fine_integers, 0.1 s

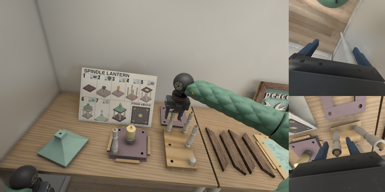R 633 -479 1000, 0 0 -100, -16 -99 0, 56. L 429 150 677, 0 0 -100, 0 100 0, 110. Camera 108 -199 1528, 79 -17 -59, -13 -98 12
63267,-47950,99997,31284,-2559,12,5622,42857,15044,67735,5,-31400,-39,11000

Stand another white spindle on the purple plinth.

63204,-47887,100003,31276,-2554,24,1622,42874,15039,67725,6,-31410,-21,11000
